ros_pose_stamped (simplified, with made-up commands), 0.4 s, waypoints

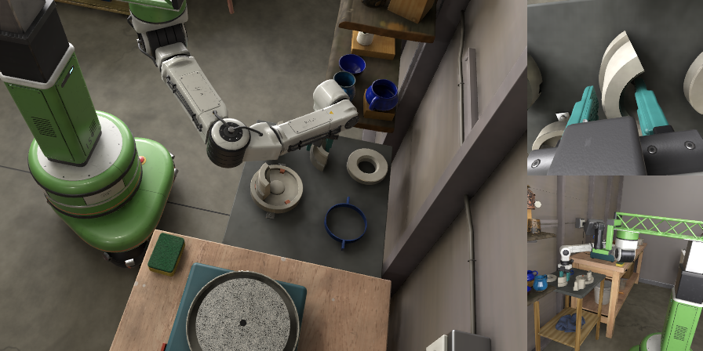R 800 -36 50, 0 0 -100, 100 9 0, 46. Base. Camera 753 -964 1266, -7 54 -84, 98 20 5
pose: {position: {x: 0.7997, y: -0.0360, z: 0.0503}, orientation: {x: -0.675, y: -0.738, z: 0.001, w: 0.001}}
gripper: {position: 0.0464}
base: {forward: 0.0000, left: 0.0000, turn_left: 0.000}

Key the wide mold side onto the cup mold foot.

pose: {position: {x: 0.7988, y: -0.0361, z: 0.0500}, orientation: {x: -0.675, y: -0.738, z: -0.002, w: -0.002}}
gripper: {position: 0.0154}
base: {forward: 0.0002, left: 0.0001, turn_left: 0.000}
